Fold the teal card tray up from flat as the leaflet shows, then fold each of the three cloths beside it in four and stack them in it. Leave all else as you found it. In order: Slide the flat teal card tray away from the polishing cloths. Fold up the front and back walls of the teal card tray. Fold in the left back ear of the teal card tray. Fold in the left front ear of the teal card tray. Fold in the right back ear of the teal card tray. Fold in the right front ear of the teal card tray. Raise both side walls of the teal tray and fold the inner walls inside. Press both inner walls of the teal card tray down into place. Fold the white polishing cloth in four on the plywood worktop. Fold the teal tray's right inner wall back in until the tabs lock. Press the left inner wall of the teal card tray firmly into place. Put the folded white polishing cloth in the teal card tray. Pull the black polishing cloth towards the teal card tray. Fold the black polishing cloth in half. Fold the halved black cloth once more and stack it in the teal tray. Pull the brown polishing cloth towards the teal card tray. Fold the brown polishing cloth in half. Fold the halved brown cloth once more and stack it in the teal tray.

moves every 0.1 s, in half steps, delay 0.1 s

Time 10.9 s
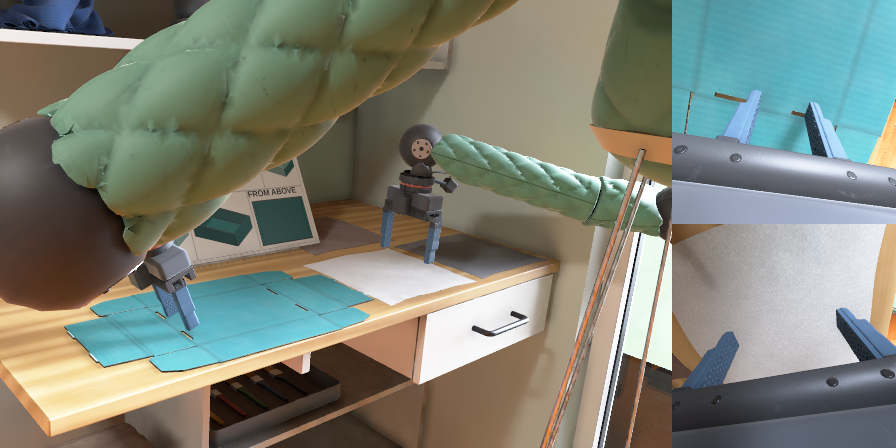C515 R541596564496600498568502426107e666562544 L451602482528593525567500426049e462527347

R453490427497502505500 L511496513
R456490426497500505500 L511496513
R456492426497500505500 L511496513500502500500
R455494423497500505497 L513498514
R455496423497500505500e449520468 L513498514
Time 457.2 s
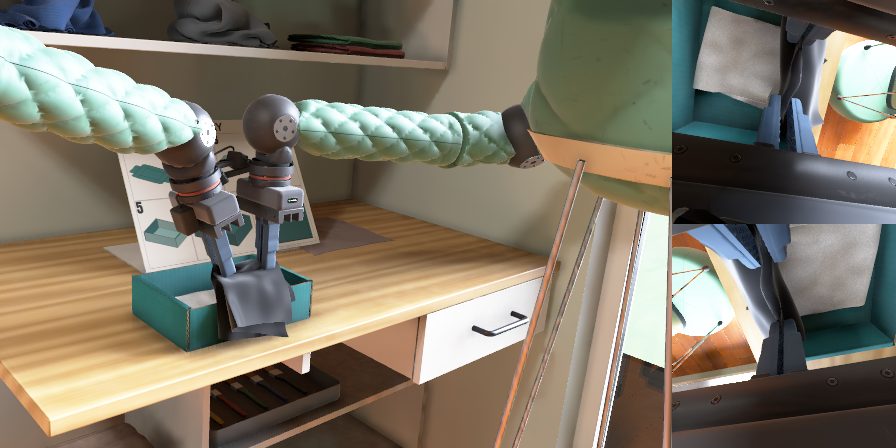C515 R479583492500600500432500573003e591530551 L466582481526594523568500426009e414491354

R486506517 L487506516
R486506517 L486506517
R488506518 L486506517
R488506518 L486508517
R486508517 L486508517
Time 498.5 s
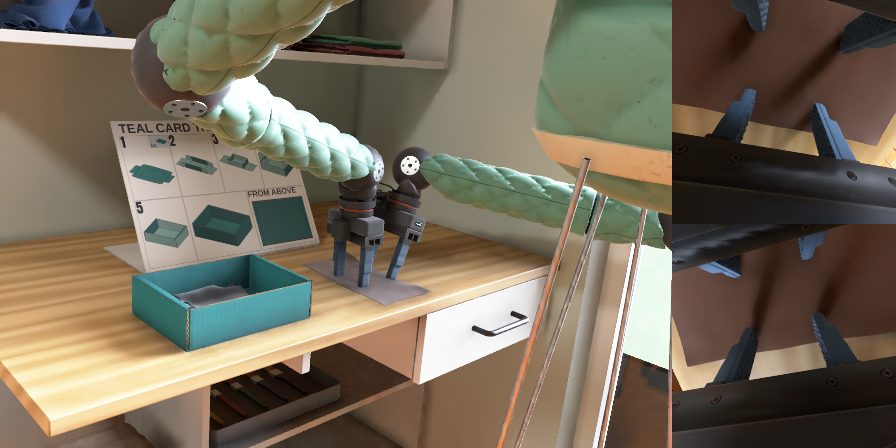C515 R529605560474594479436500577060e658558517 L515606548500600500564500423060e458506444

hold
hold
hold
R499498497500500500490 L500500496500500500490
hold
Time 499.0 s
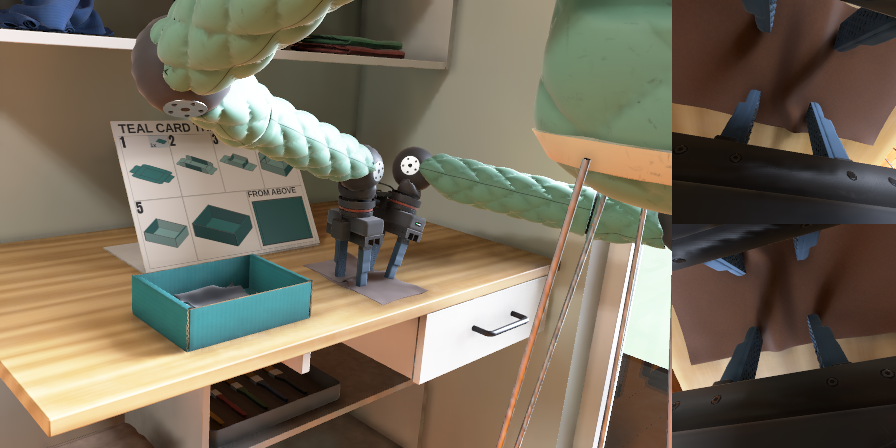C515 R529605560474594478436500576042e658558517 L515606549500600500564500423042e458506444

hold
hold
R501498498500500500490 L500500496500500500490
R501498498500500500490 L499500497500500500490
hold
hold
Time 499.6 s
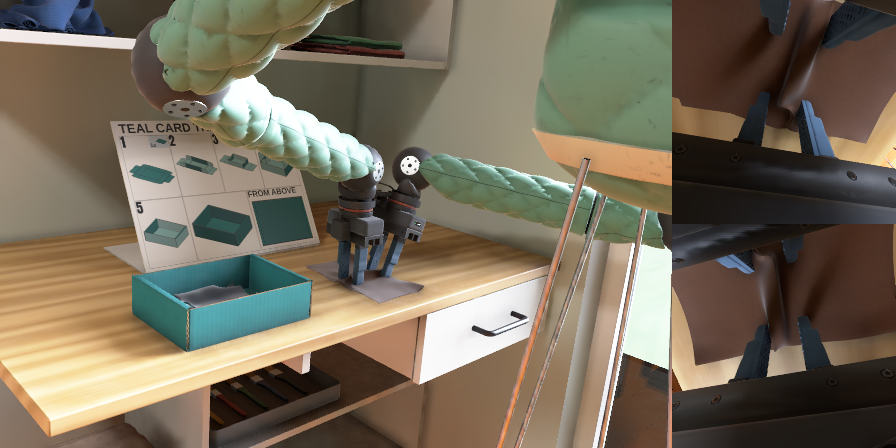C515 R529605560474594478436500576031e657558517 L515606548500600500564500423031e458506444

R501498498500500500490 L502500496502500501490
R501498498500500500490 L502500496502500501490
R502498496500500500490 L499500497500500500500
hold
R499498497502500501503
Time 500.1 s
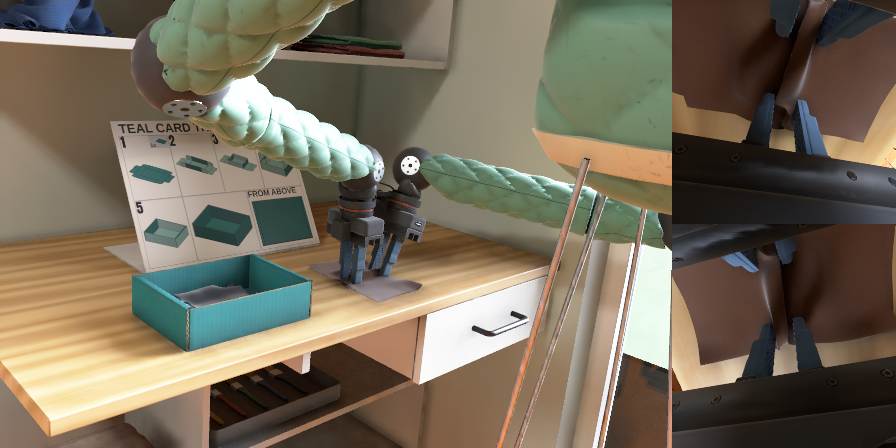C515 R529605560474594478436500576021e658558517 L515606548500600500564500423022e458506444

hold
L499500497500500500503
hold
L500500496500500500497
hold
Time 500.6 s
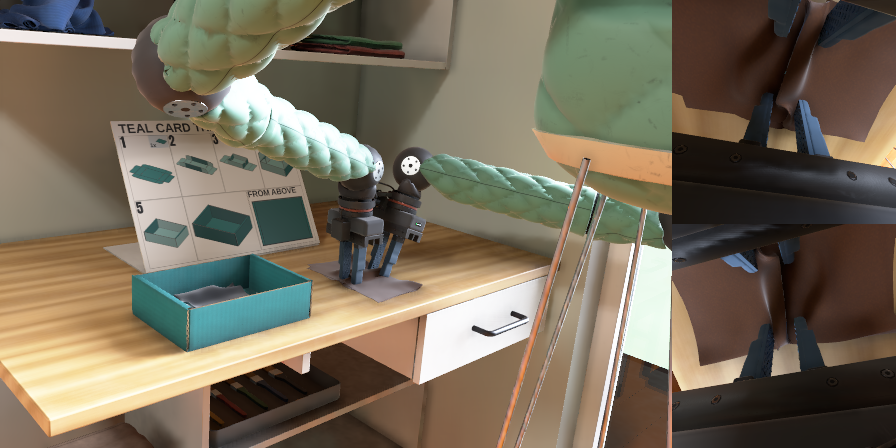C515 R529605560474594479436499576024e658558517 L515606549500600500564500423025e458506444

hold
L501496498
L501492498502498501506e506496510
L499486497
L500480496500500500511
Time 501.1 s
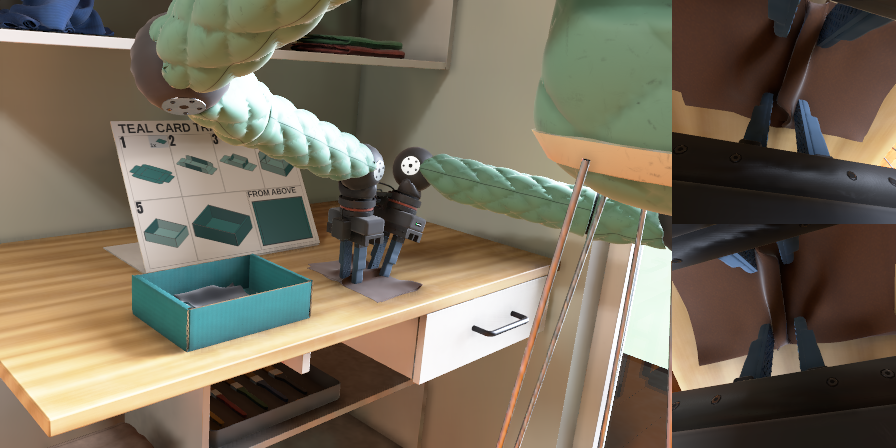C515 R529605560474594478436499576024e658558517 L515605549500600501565501424028e458506444

L500474496
L501474498500500500504
L501476498
L501482498
L499488497
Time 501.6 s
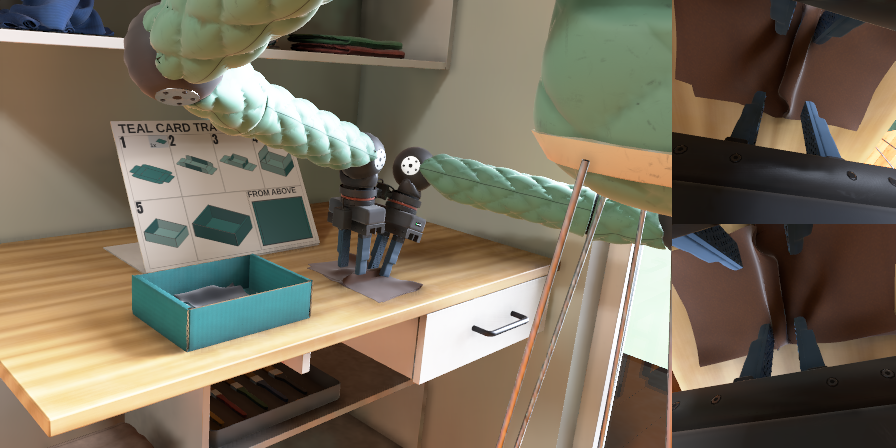C515 R529605560474594479436499576024e658558517 L515600548500600500565500424039e456503444

hold
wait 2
R501498498500500500490
R501498498500500500490
R501498498501500498490
hold
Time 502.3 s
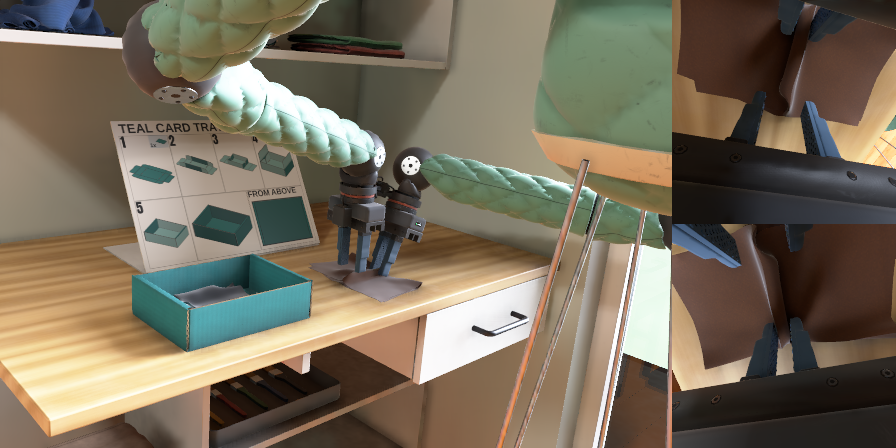C515 R529605560474594478436500576015e658558517 L515599548500600500565500424039e456503444

R499498497500500500493
R499498497500500500493
hold
hold
R501500498500500500495
hold
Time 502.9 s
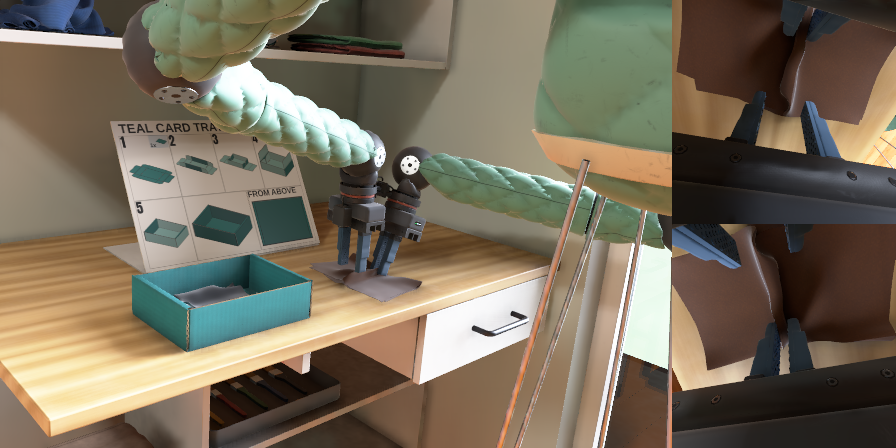C515 R529605560474594478435500576011e658558517 L515599548500600500565500424039e456503444

hold
hold
R499500497
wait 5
R501498498
R501496498
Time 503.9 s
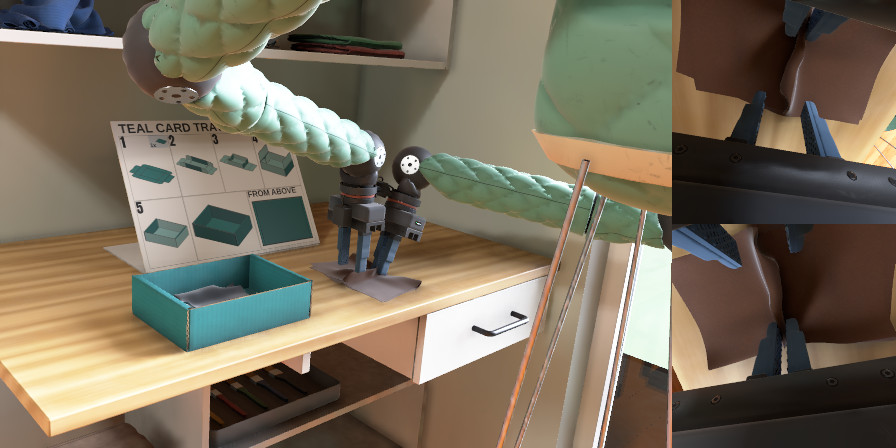C515 R529605560474594478435500576008e658558518 L515599548500600500565500424039e456503444

hold
R499494497
R499492497
R499488497
R502484496
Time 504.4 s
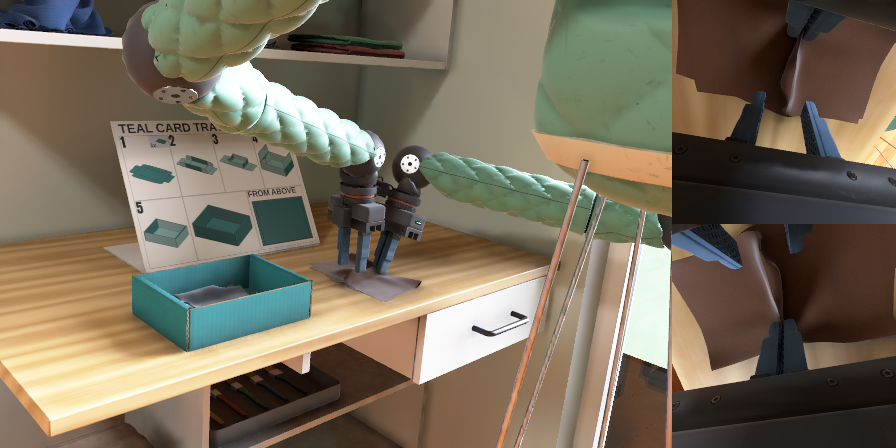C515 R529604560474594478435500576004e658558518 L515599548500600500565500424039e456503444

R502480496
R501478498
R499478497e486502501
R499480497
hold
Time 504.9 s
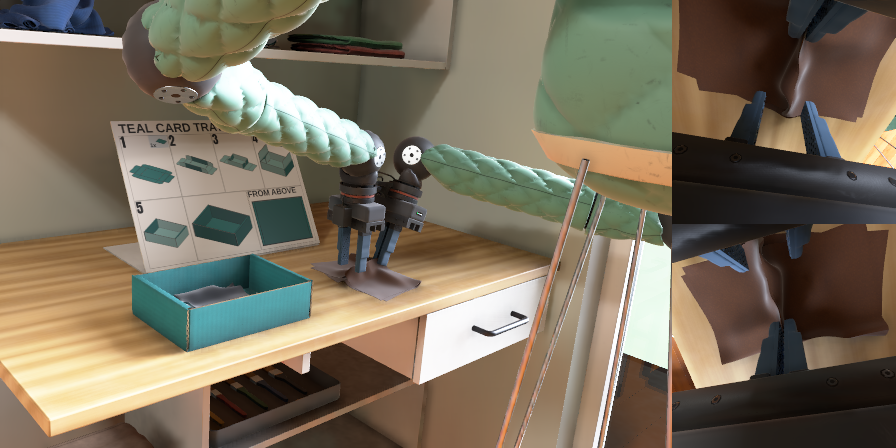C515 R529599560474594478436500576004e658557518 L515599548500600500565500424039e456502444

R501492498
hold
hold
R499504497 L501504498500500500490
R499512497 L502512496
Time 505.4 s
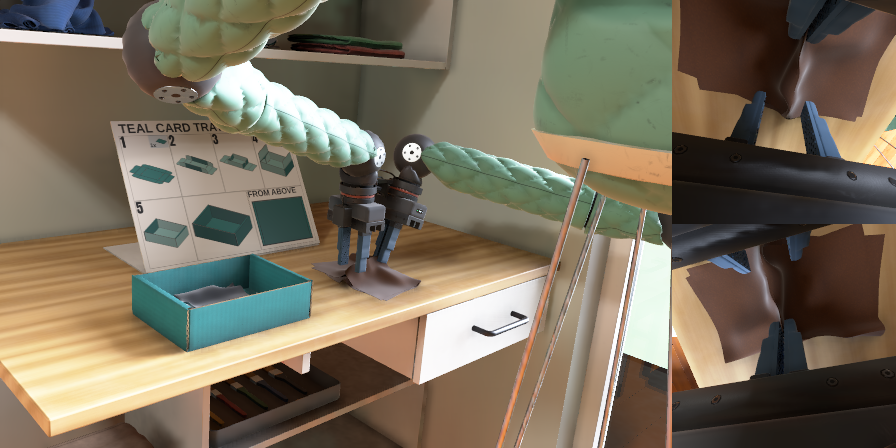C515 R529599560474594478435500576004e658557518 L515599548500600500565500424039e456502444

R500514496 L500518496
R501514498 L499518497
R501514498 L499516497
R501512498 L501512498
R501508498 L501508498
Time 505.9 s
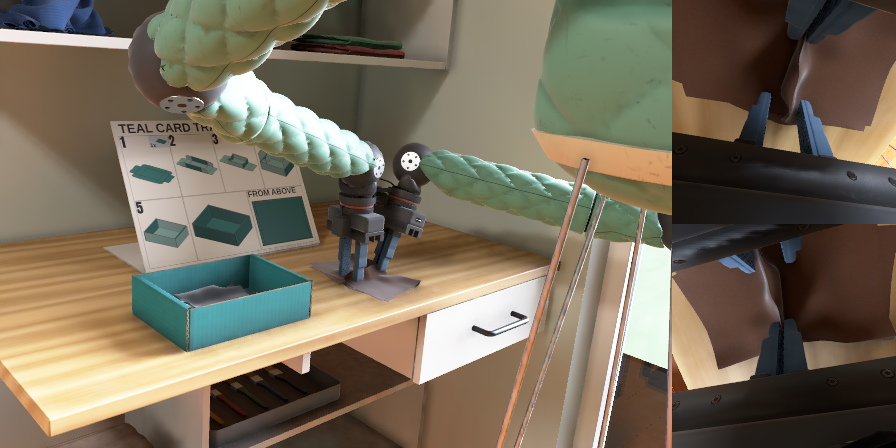C515 R529604560474594478435500576004e658558517 L515605548500600500565500424029e458506444

R501504498 L501506498
R501502498 L499504497
R499500497
R499500497
hold
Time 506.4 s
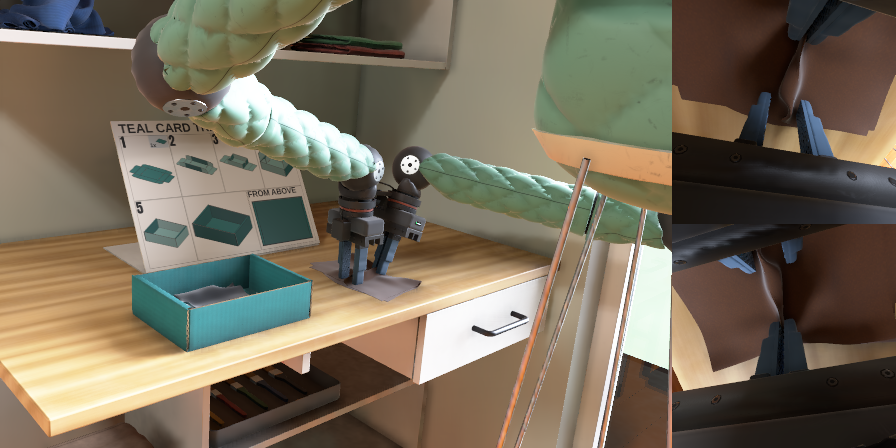C515 R529605560474594478435500576004e657558517 L515606548500600500565500424030e458506444

hold
R501500498500500500509 L500502496500500500509
hold
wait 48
R501498498500500500512 L499502497500500500510
hold
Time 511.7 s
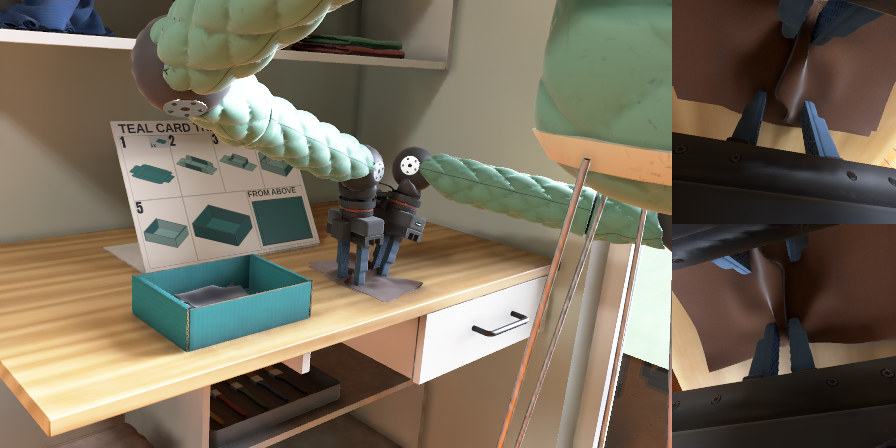C515 R529605560474594478435500576012e657558517 L515606548500600500565500424038e458506444

hold
hold
R499498497500500500512 L500502496500500500509
hold
hold
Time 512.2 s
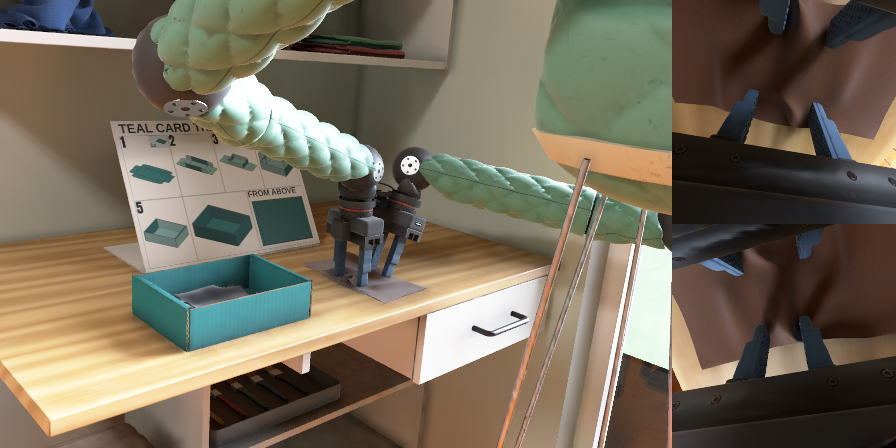C515 R529605560474594478435500576036e657558517 L515606548500600500565500424056e458506444

hold
R500498496502500501512 L502502496500500500510
hold
R501498498
hold
R501498498500500500511 L499502497500500500509
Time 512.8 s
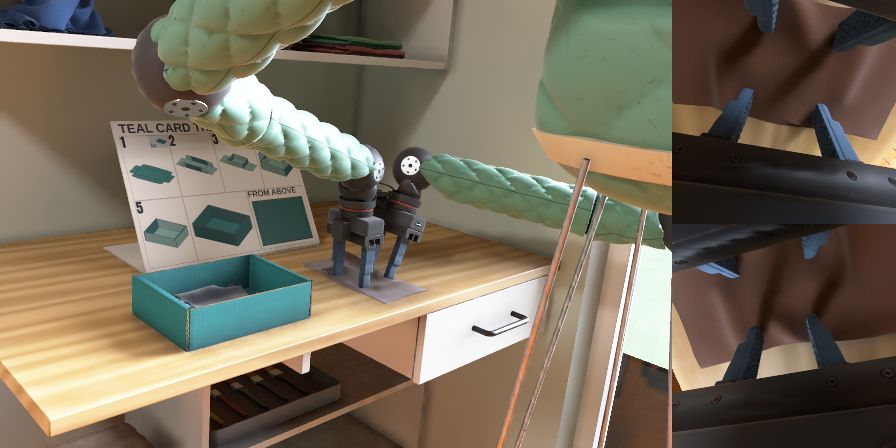C515 R529605560474594479435499576048e658558517 L515606548500600500565500424065e458506444

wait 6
R499500497 L500504496
hold
hold
R501500498500500500490 L502504496500500500490
L502504496500500500490
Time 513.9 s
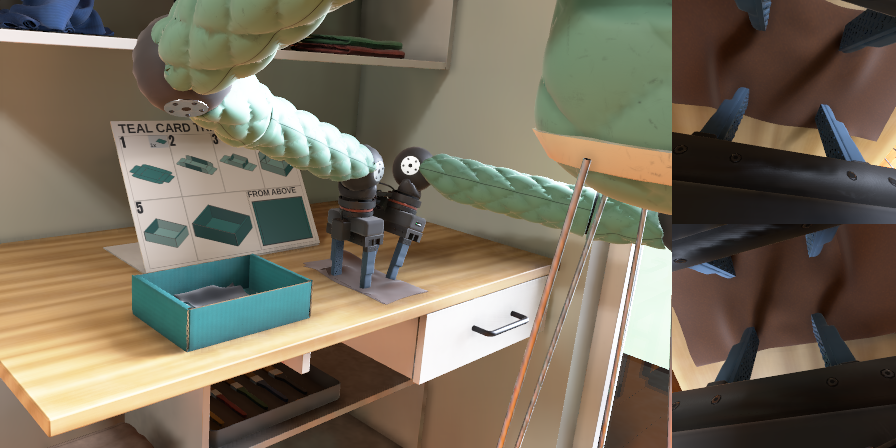C515 R529605560474594478435500576059e657558517 L515606549500600500565500424073e458506444

L500504496500500500492
hold
R499500497500500500490 L500504496503500499490
hold
L500504496500500500497
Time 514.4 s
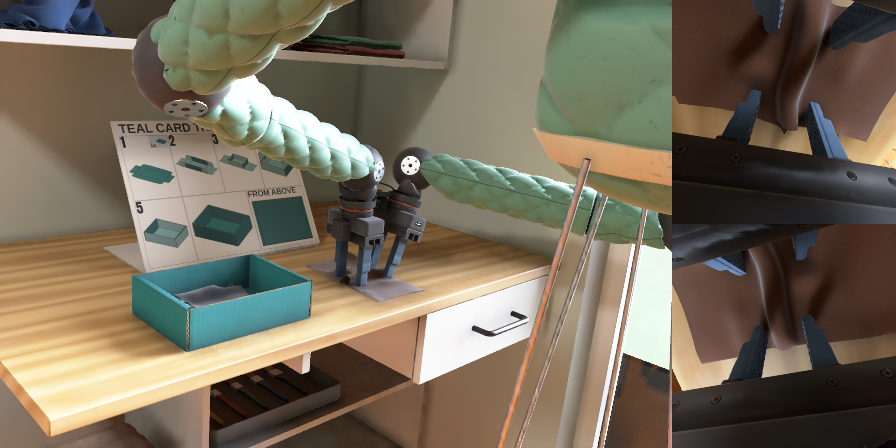C515 R529605560474594478435500576039e657558517 L515606548500600501565500424049e458506444

L499504497
R499500497500500500490 L499504497500500500490
R500500496500500500490
L500504496500500500497
hold
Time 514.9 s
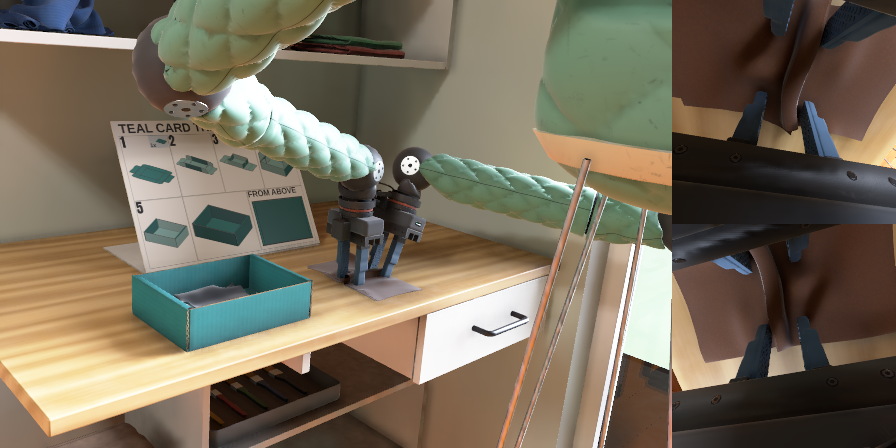C515 R529605560474594478435500576029e657558517 L515606548500600500565500424035e458506444

R501500498500500500490 L500504496500500500490
R501500498500500500490
R499500497500500500490 L500504496502500501497
hold
L499504497
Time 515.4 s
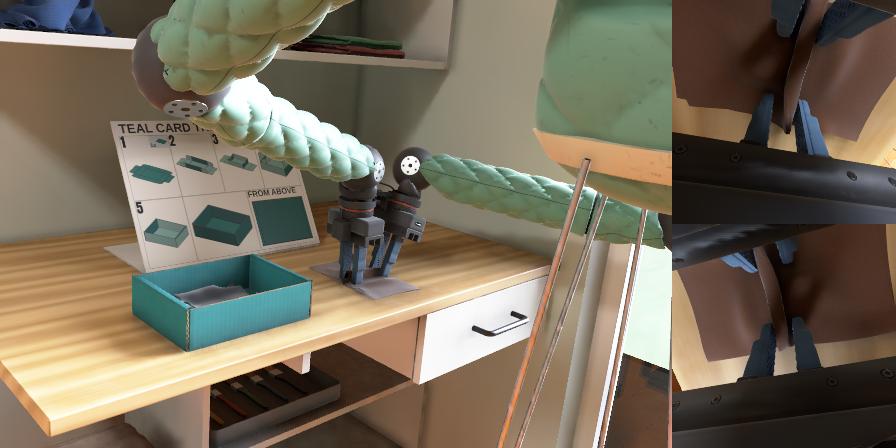C515 R529605560474594478435500576020e657558517 L515606548500600500565501424023e458506444

hold
hold
R501500498501500498503
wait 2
R499500497500500500490 L499504497500500500490
R499500497500500500490
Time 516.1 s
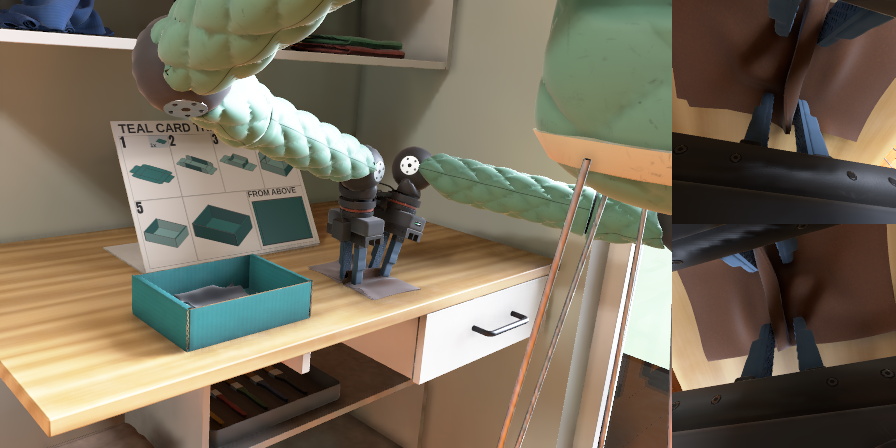C515 R529605560475594478435500576022e657558517 L515606548500600500565500424023e458507444

R499500497500500500490
hold
R502498496500500500493 L500502496500500500493
R502498496500500500493
R501498498500500500495
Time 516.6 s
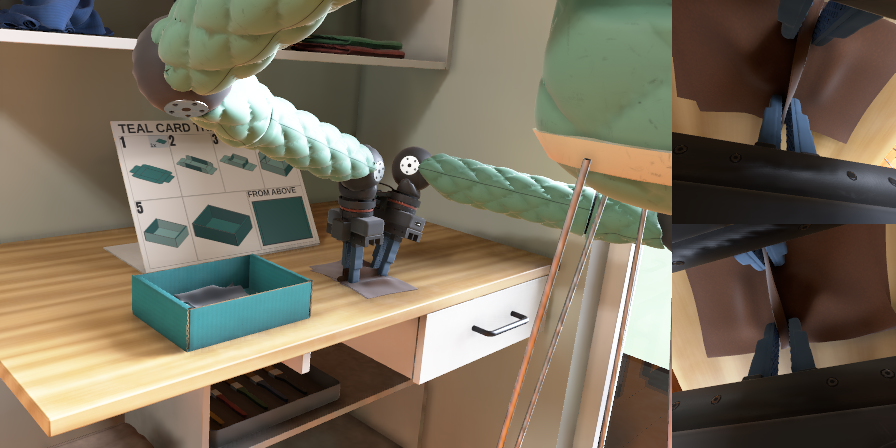C515 R529605560474594478435500576013e657558517 L515606548500600500565500424006e458506444

hold
R501498498502500501495
hold
L499500497
hold
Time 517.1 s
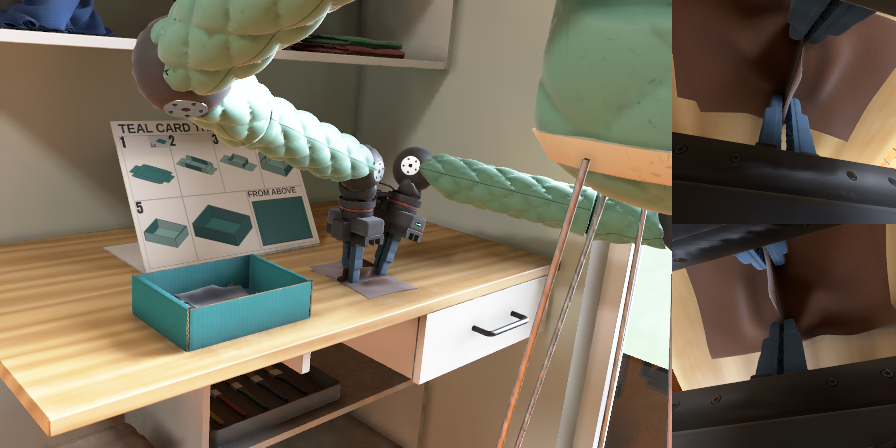C515 R529605560474594478435500576003e658558517 L515606548500600500565500424006e458506444

L500500496500500500495
hold
hold
hold
hold
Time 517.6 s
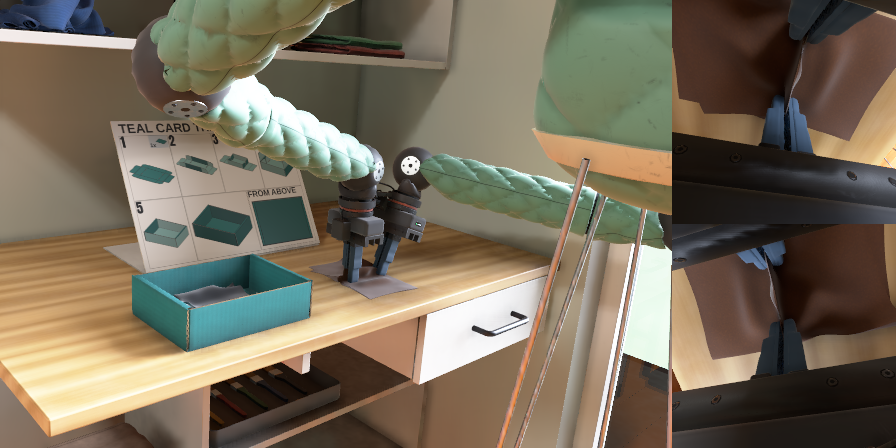C515 R529605560474594478435500576003e658558517 L515606548500600500565500424003e458506444

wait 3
R499496497
L501498498
R501494498 L499496497e509498509
R501494498
R501494498 L502494496
R499494497 L502494496
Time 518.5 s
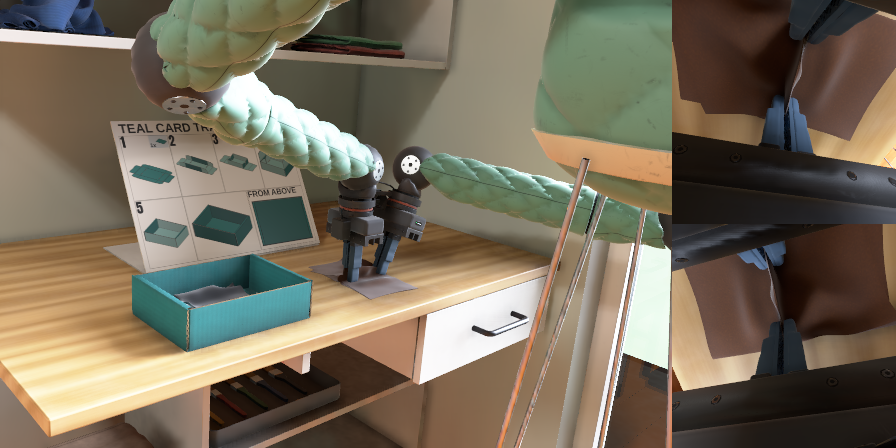C515 R529605560474594478435500576003e658558517 L515605549500600500565500424003e458505444

hold
hold
R502496496
hold
R501496498
hold
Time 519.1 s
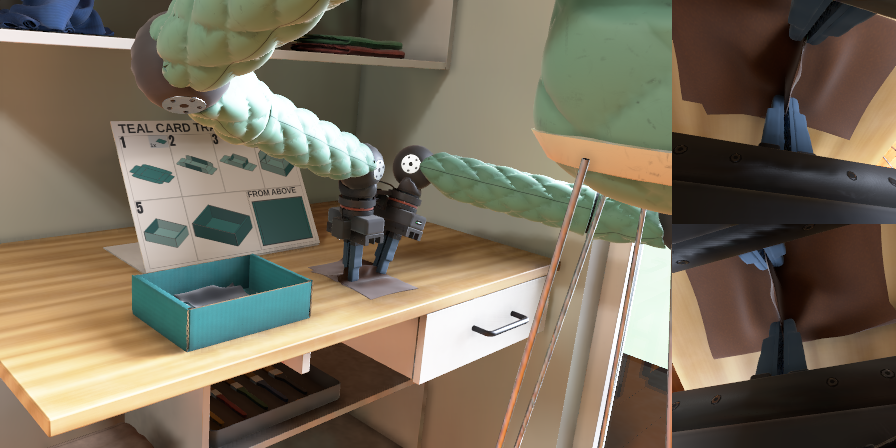C515 R529604560474594478435500576003e658558517 L515605549500600500565500424003e458505444

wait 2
R499492497 L500492496
R499486497 L500486496
R501482498 L499482497
R502478496 L499478497
R502472496 L499472497
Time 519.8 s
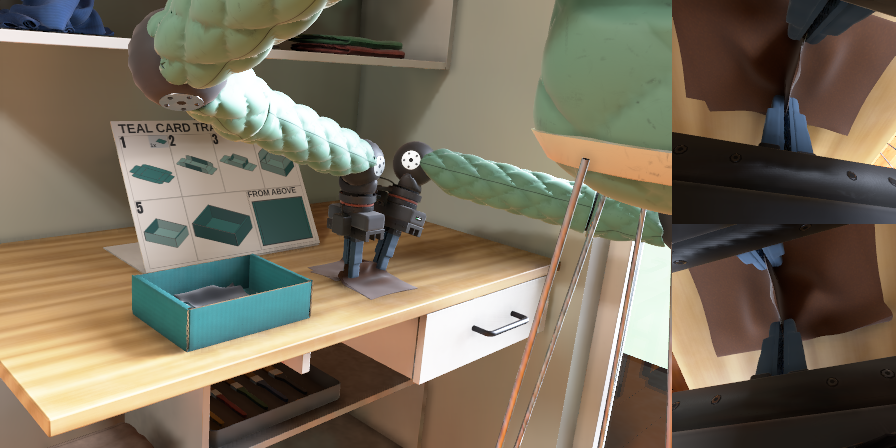C515 R529602560474594479435499576003e658557518 L515603548500600500565500424003e457505444

R501470498 L499470497
R499472497 L499472497
R499474497e485502506 L499474497
R501482498 L502482496
hold
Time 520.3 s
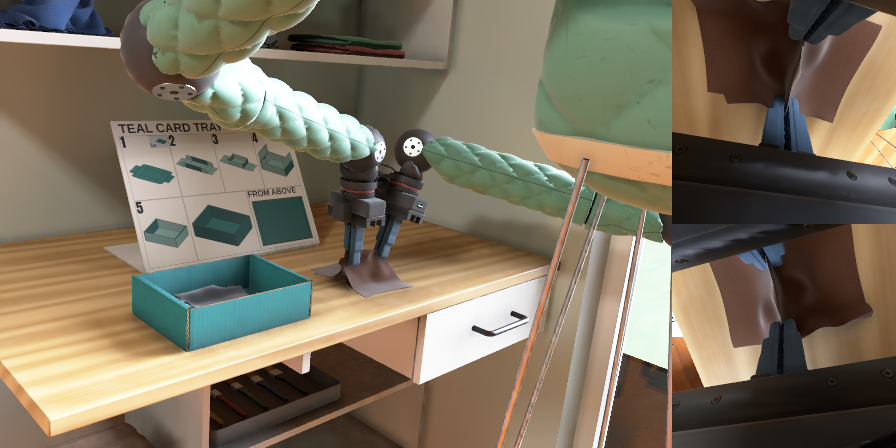C515 R529595560474594479435499576003e658556519 L515596548500600500565500424003e455502444

hold
L499498497
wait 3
R500488496 L499488497
R500476496 L499476497
R499464497 L499464497e497482505
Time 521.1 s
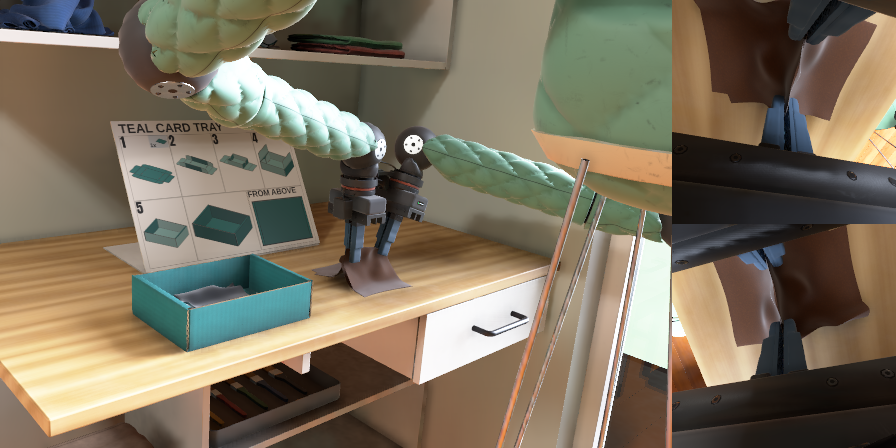C515 R529594560474594478435500576003e658556519 L515595548500600500565500424003e455501444

R497460496 L498460495e496480507
R498456495 L497456494e494482503
R498456492 L498456492e493484501
R496456491 L497456489e493484501
R495458488 L493458487e490484497
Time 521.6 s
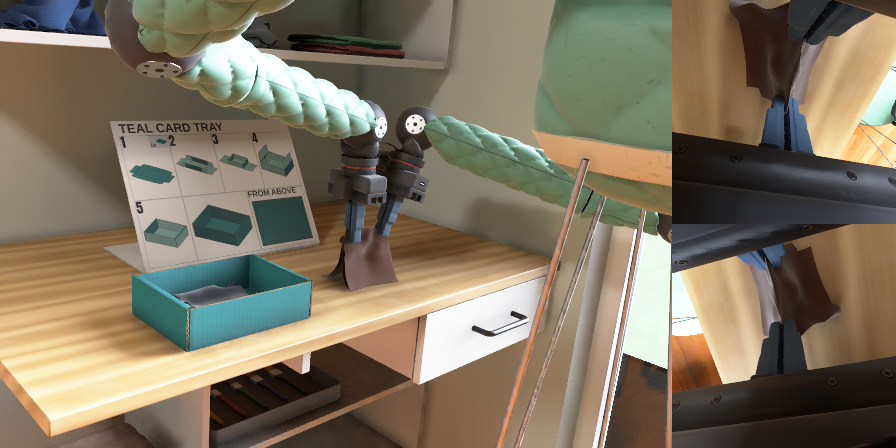C515 R528584559474594479435499576003e658555522 L515585547500600500565500424003e451495443

R493458483 L493460483e488486493
R493460480 L493460480e486486492
R491462479 L492460477e485486490
R490464476498498499500 L490464476500498500500e485486490
R489464474 L489466474
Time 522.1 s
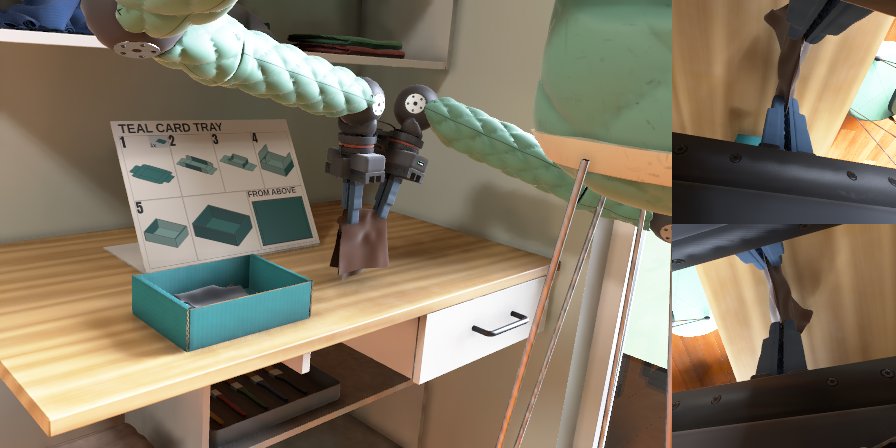C515 R526574555474594478435500576003e655554524 L512575543500600500565500424003e446490440

R487466473 L488468471
R487468470 L485468469
R486472467 L486470467
R487474466 L487474466
R487478466500498500500e483494514 L487478466
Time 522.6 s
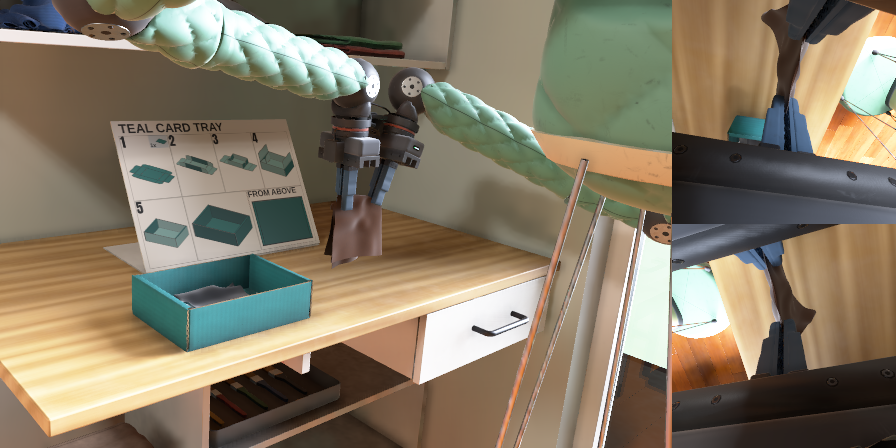C515 R523566548474594478435500576003e652555525 L509567536500600500565500424003e439486435

R487482473e491484525 L490484472
R492486482e496482525 L491488479500498500500
R497494489e494490515
hold
hold
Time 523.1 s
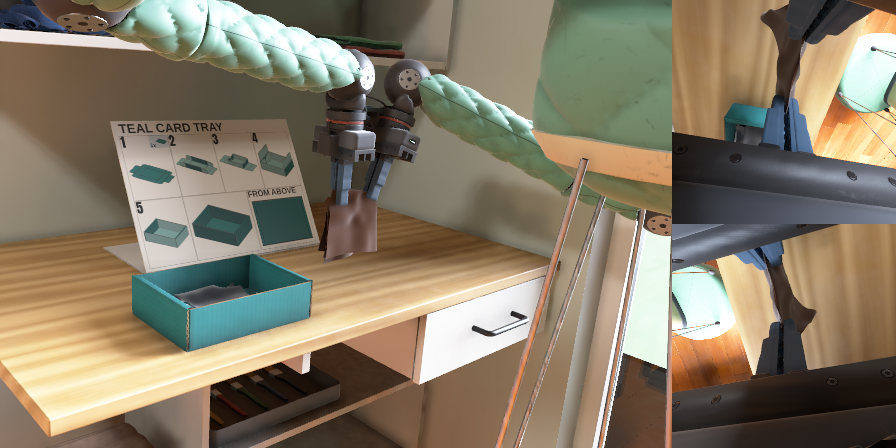C515 R520564543475594477434500575003e651552529 L507565531500600500566500425003e435484430

hold
R500496496
hold
hold
hold
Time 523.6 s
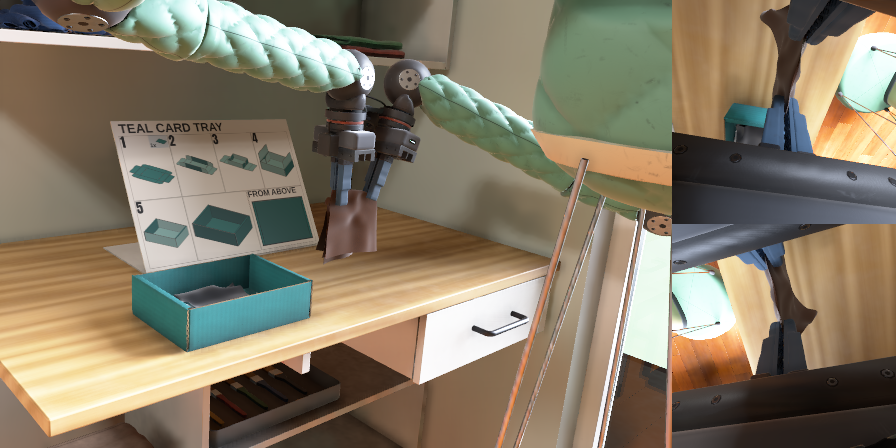C515 R520564543475594477434500575003e651552529 L507565531500600500566500425003e435484430

hold
hold
hold
hold
hold
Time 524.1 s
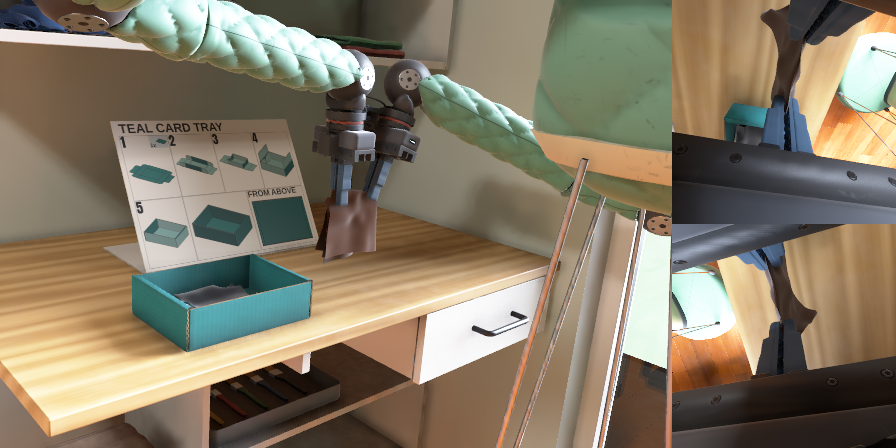C515 R520564543475594477434500575003e651552529 L507565531500600500566500425003e435484430

hold
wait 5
R500494484 L500494484
R500490470 L499490468
R500488454502498501500 L499488452
R499486443 L499488443500498500500
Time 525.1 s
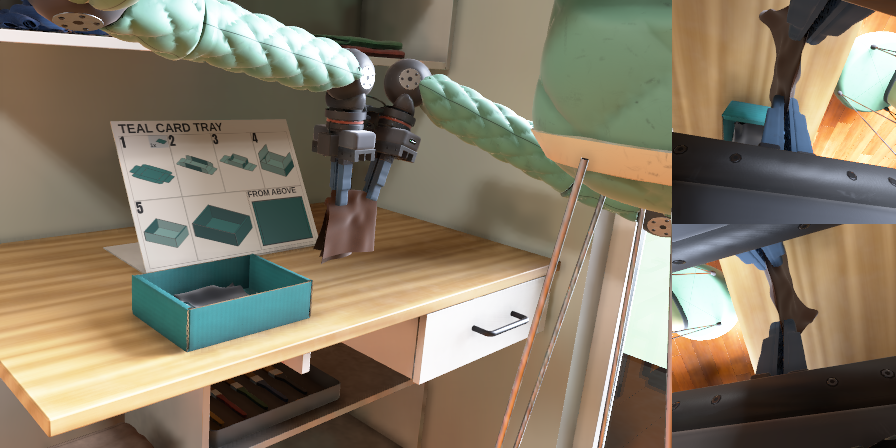C515 R520563540475594477434500575003e651552528 L507564528500600500566500425003e433484428

R498488437500498500500 L498488437e479494468
R496488441 L497488439500498500500
R494490440500498500500e490492515 L494490440500498500500
R491492441e491484525 L492494439
R491494441500498500500e482498508 L489494440
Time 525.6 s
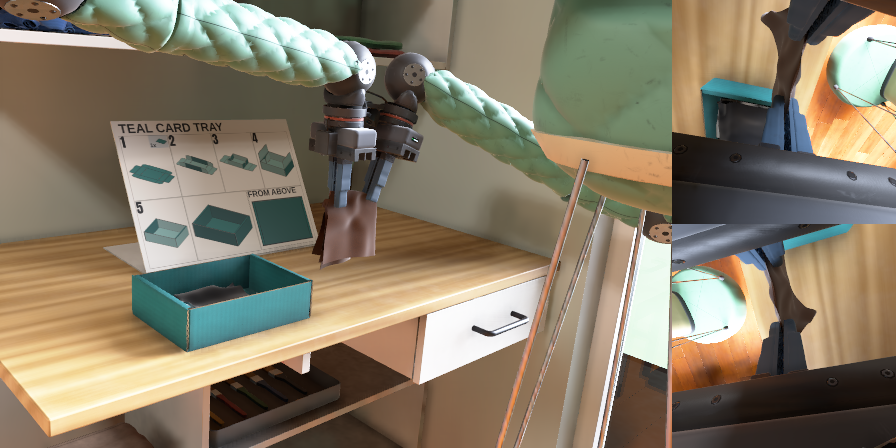C515 R519560523475594478433499574003e650553528 L505561512500600501567501426003e425482415

R489496440e474514488 L490496438
R489496437e471520482 L489498437
R488498439e469520481 L487498436
R486500438e468520480 L486500438
R486500442 L486502442
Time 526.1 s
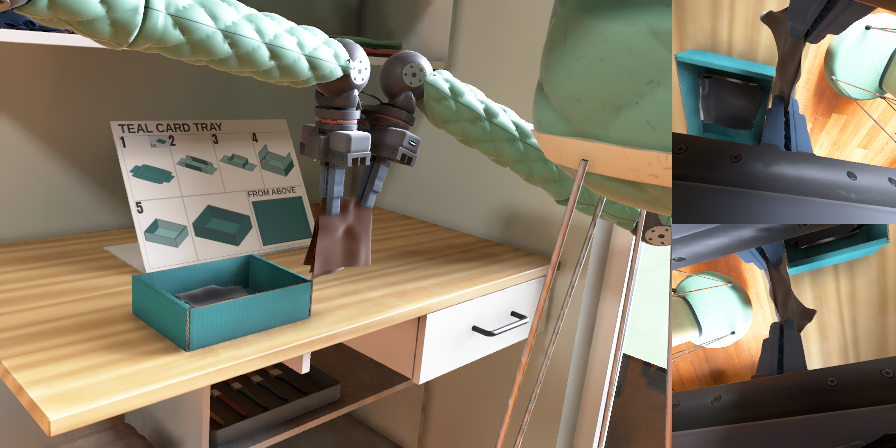C515 R516560509475594477432500574003e646556524 L502561497500600501567501426003e421482404

R484502441 L482502440
R480502444 L481502442
R476504444 L475504446
R470504445 L470506445
R468506451e450522475 L467506448
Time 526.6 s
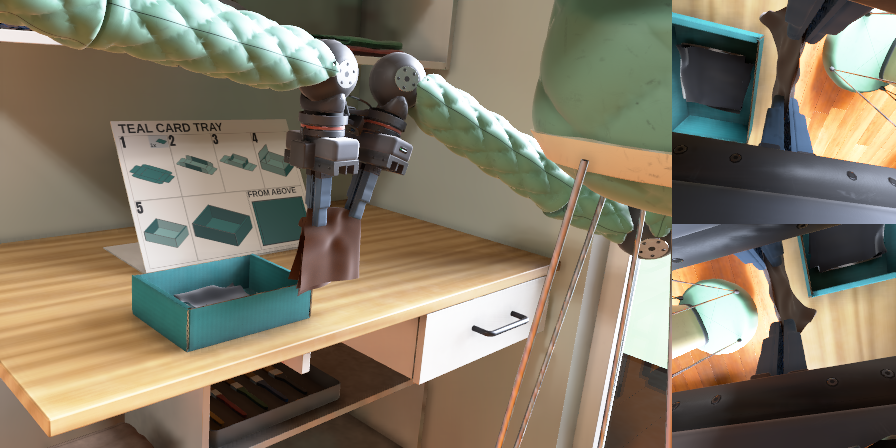C515 R511562495475594477432500574003e639561519 L497562483500600501567501426003e416481390

R465508451e447522471 L465508451e487490445
R464512453 L463510455
R465514456 L463514455
R466520459 L466522459
R467526464 L467528464
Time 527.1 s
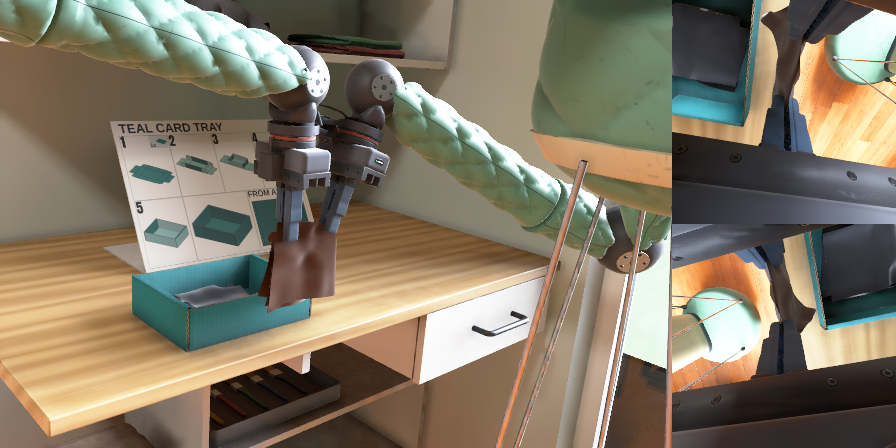C515 R500565481475594477432500574003e626567511 L487566469500600501567500426003e412480371

R476538482 L476538480
R485546499 L483546498
R493542510 L491540509
R496526512 L494526511
R499510506 L499512506
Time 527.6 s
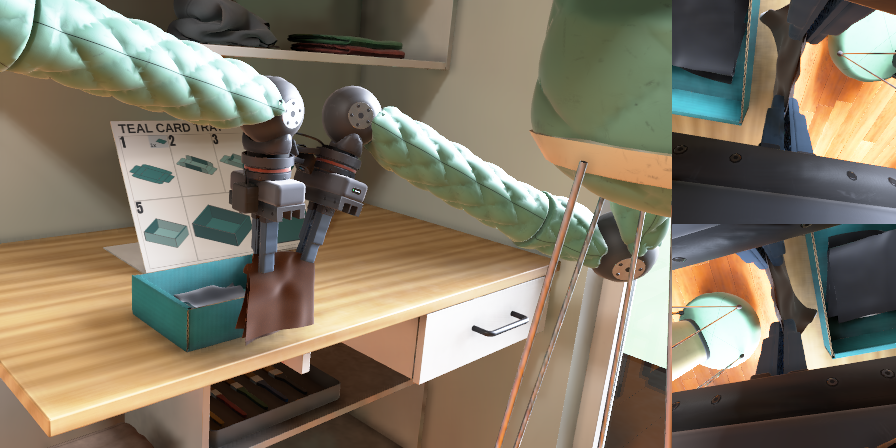C515 R494575478475594477432500574003e625568509 L481576467500600501567500426003e412484368

R502502501
hold
hold
hold
hold
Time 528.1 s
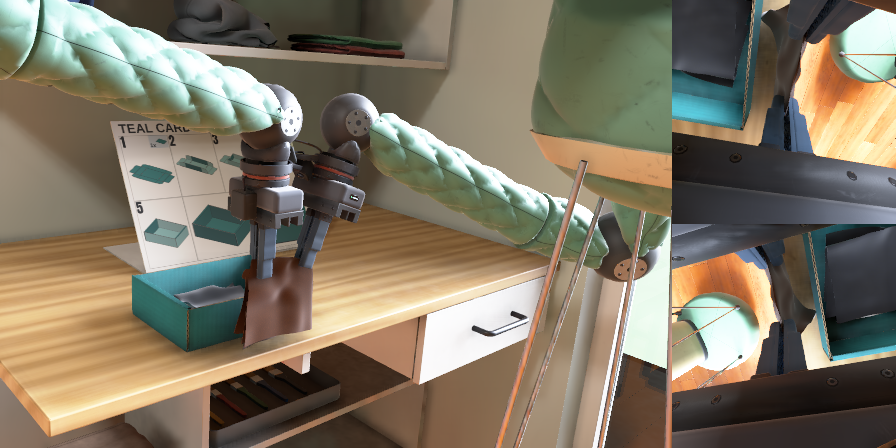C515 R494577479475594477432499574003e625568509 L481578467500600501567500426003e413485368

R504498502 L504498502
L503498504e501496512
R504498502e493502496 L504498502
hold
hold
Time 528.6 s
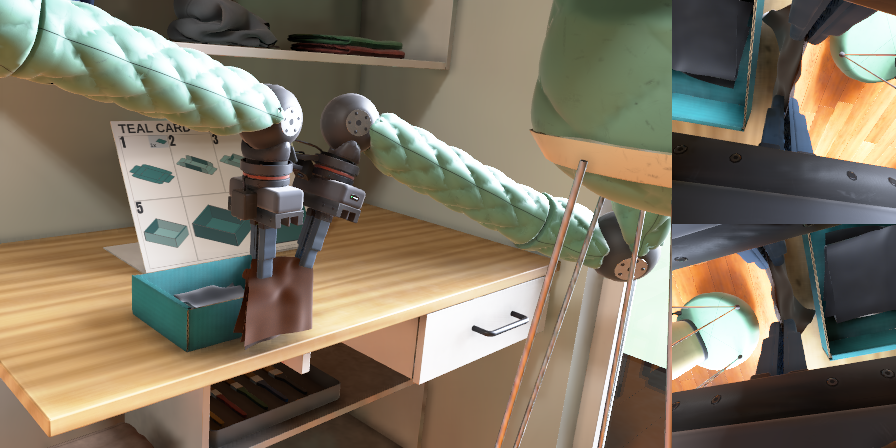C515 R494577480475594477432500574003e625568509 L481578468500600501567500426003e413484369

R503496499
hold
hold
R498500504 L498500504
R493504508 L493504510
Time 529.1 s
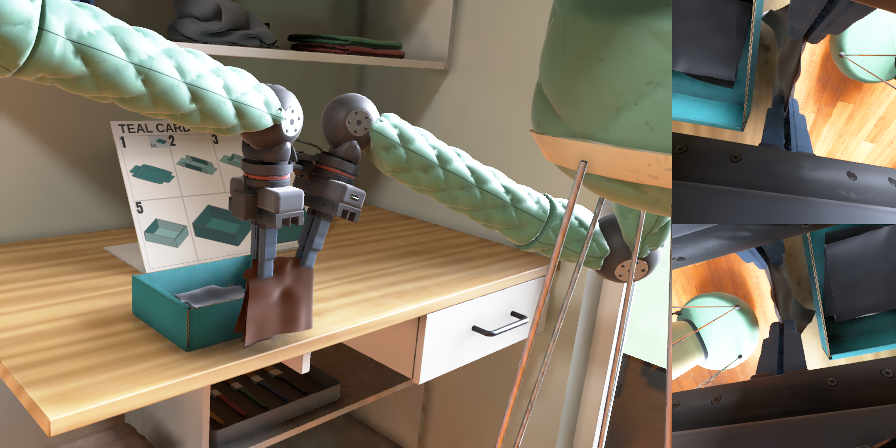C515 R494577480475594477432500574003e625569509 L481578468500600501567500426003e413484369

R488508514 L488508514
R485510519 L486510517
R484508521 L485510519
R485508519 L482508520
R482506520 L482506520
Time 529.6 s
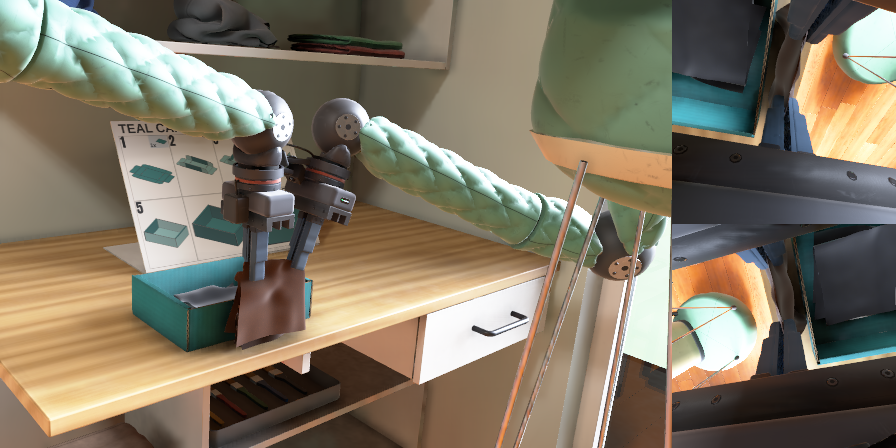C515 R491580484475594477432500574003e623568510 L477581472500600501567500426003e413485371

R481506522 L482504520
R482504520 L482504520
R482502520 L481504522
R481502522 L482502520
R481502522 L482502520500498500500e503498520
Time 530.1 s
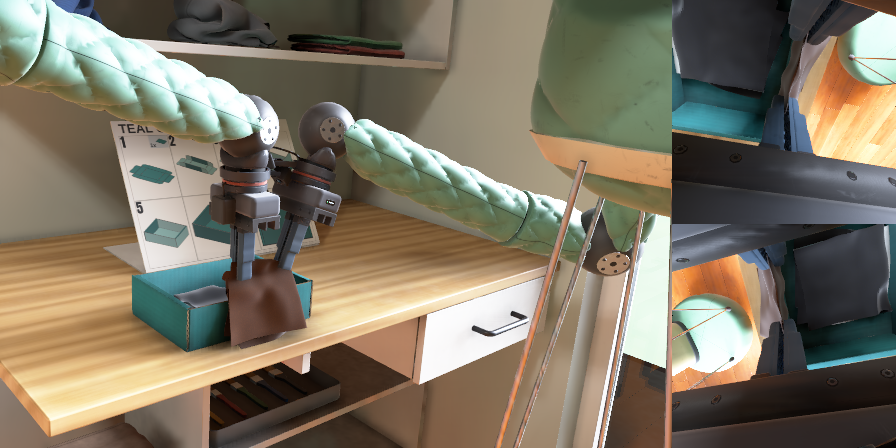C515 R485582489475594477432500574003e619567512 L472583478500600500567500426003e414485374

R481502522 L481502522
R483504523 L481504522
R484504521e477498501 L482504520
R484504521 L482504520
R482504520 L482504520
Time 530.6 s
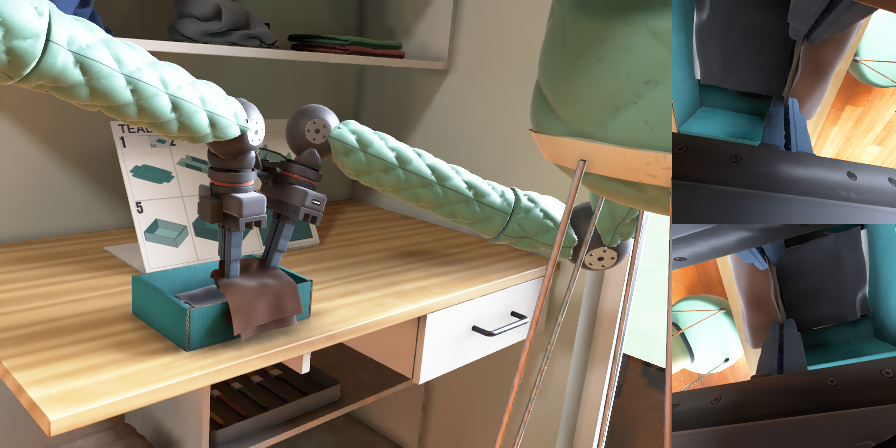C515 R480583495475594477432500574003e615566513 L467584483501600500568500426003e414485377

R481506522 L482506520
R482506520 L482506520
R482508520 L482508520
R485510519 L482510520
R485510519 L483510518
